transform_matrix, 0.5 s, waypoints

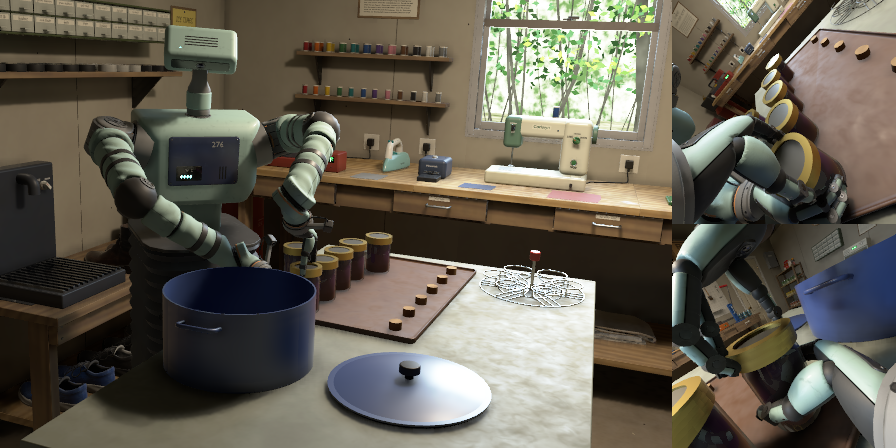R 518 132 43, 38 86 -34, 92 -40 0, 57, tips 13 5 105, 20 73 105, 6 75 105. L 514 126 109, -1 -1 -100, 80 -60 -1, 67, tips 13 2 105, 19 -80 107, 5 -77 106. Base. Camera 1938 -498 571, -88 43 -23, 43 90 5
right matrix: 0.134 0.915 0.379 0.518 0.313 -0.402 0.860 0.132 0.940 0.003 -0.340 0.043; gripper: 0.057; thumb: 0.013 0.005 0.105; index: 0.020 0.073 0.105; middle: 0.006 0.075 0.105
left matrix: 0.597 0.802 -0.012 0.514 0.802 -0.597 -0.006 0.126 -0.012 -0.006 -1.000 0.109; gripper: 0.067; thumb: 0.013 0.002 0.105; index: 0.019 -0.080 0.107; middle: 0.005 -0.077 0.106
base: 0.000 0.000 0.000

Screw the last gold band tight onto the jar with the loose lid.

right matrix: 0.135 0.916 0.377 0.519 0.314 -0.401 0.861 0.131 0.940 0.002 -0.342 0.043; gripper: 0.042; thumb: 0.015 0.034 0.101; index: 0.019 0.058 0.104; middle: 0.005 0.061 0.103
left matrix: 0.986 -0.164 0.001 0.517 -0.164 -0.986 -0.002 0.125 0.001 0.001 -1.000 0.107; gripper: 0.053; thumb: 0.012 -0.024 0.105; index: 0.018 -0.072 0.108; middle: 0.005 -0.061 0.103
